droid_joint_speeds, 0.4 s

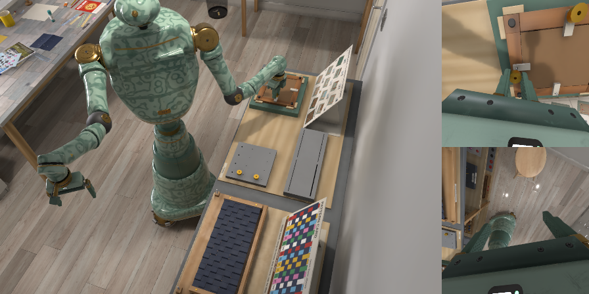R joints 75 -4 38 55 68 160 78, 575 -359 403, 0 1 -100, 0 -100 -1, 110. L joints 21 12 110 99 24 -129 148, 8 594 112, 1 -1 -100, -61 79 -1, 22. Torso joints 489. Base. Camera 1355 41 1510, -61 10 -79, 24 97 -6

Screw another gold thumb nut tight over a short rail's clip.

[0.00, -0.01, 0.01, 0.02, -0.03, 0.01, -0.02, 0.00, -0.02, 0.00, 0.00, -0.05, -0.01, 0.05, 0.00, 0.89, 0.000, 0.000, 0.000, 0.000]
